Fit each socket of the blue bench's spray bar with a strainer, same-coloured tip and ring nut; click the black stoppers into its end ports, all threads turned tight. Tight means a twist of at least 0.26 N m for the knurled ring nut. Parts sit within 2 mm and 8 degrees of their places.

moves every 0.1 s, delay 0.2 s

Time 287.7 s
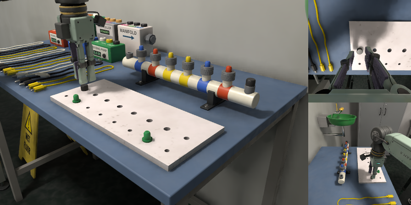C525 R451559424500600500571500430030e363512439

R500510500
R500505500
hold
hold
R500500500500500500480
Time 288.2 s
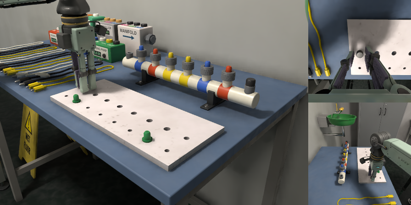C525 R451564424500600500571500430030e362515439

hold
hold
hold
hold
hold
hold
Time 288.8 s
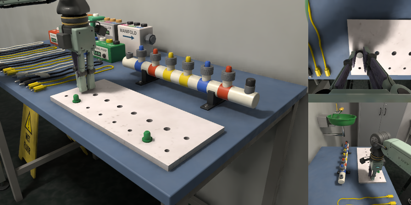C525 R451564424500600500571500430019e362515439

hold
hold
hold
R500492500
R501484502
R510480514
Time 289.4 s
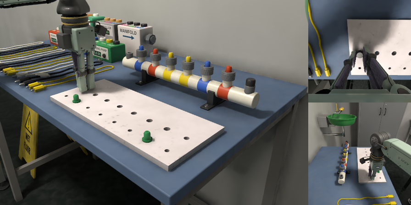C525 R451564424500600500571500430018e362515439

R519481526
R527481537e528494507
R530480541e530484504
R532480543e532477501
R533480544e534478500
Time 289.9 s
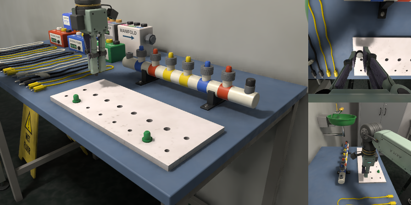C525 R459554436500600499571500429018e369511440

R533483544e536489502
R530487542
R524493533
R517498524
R509501513
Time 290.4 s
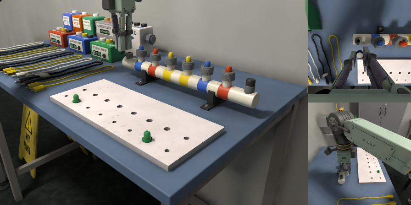C525 R477545458500600499571499430018e390503441

hold
hold
hold
hold
R500502500
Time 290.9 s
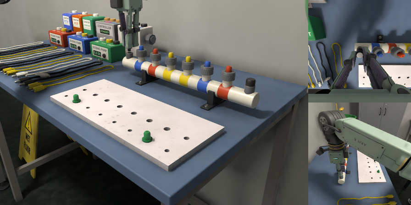C525 R479546462500600500571500430018e393503441

R500504500
R500505500
R500506500
R500506500
R500506500
R500504500
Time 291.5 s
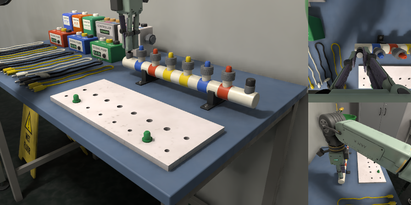C525 R479548462500600500571500430018e393504441

hold
R500501500
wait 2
R500502500
R500504500
R500506500
R500508500
R500510500
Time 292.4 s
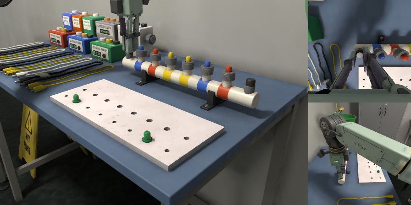C525 R479549462500600500571500430018e392505442

R500512500
R500514501
R500516501
R500518501
R500520501
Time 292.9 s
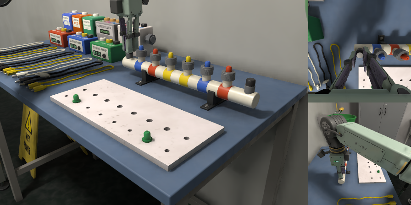C525 R479549462501600501571500430018e392505442

R500520501
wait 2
R500511501
R500504501
R500500500
R500499500
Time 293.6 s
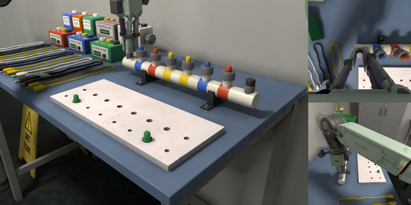C525 R479549462500600500571500430018e393505442

hold
hold
R500498500500500500512
hold
hold
hold
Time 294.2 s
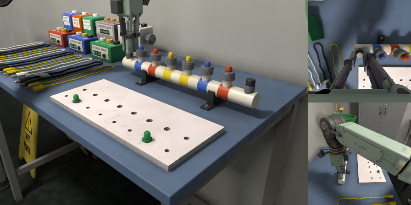C525 R479549462500600500571500430018e392505442

hold
R500501500
hold
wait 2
R500490500
R500478499500500500530
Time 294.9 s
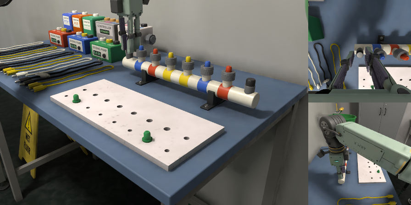C525 R479549462500600500571500430030e393505442

R500469493
R499466486
R498470476
R497476471
R497484472
